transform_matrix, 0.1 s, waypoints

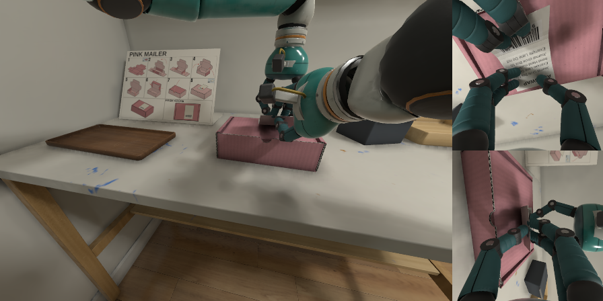R 517 -26 902, 87 28 -41, 43 -1 90, 0, tips 0 -7 145, 12 7 146, -12 6 146. L 591 -30 885, 0 0 -100, 36 93 0, 26, tips 0 23 146, 12 -19 145, -12 -22 147. Base. Head 12 28. Camera 191 19 988, 86 18 -47, 21 -98 0
right matrix: -0.250 0.434 0.866 0.517 0.960 -0.006 0.281 -0.026 0.126 0.901 -0.415 0.902; gripper: 0.000; thumb: 0.000 -0.007 0.145; index: 0.012 0.007 0.146; middle: -0.012 0.006 0.146
left matrix: -0.933 0.360 -0.004 0.591 0.360 0.933 0.000 -0.030 0.004 -0.002 -1.000 0.885; gripper: 0.026; thumb: 0.000 0.023 0.146; index: 0.012 -0.019 0.145; middle: -0.012 -0.022 0.147
base: 0.000 0.000 0.000
head: 0.210 0.487

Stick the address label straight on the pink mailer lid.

right matrix: -0.253 0.430 0.867 0.516 0.959 -0.008 0.283 -0.026 0.128 0.903 -0.410 0.903; thumb: 0.000 -0.001 0.142; index: 0.012 0.000 0.143; middle: -0.012 0.003 0.144
left matrix: -0.933 0.359 -0.003 0.591 0.359 0.933 0.004 -0.028 0.004 0.003 -1.000 0.878; gripper: 0.030; thumb: 0.000 0.022 0.146; index: 0.012 -0.027 0.149
head: 0.223 0.479
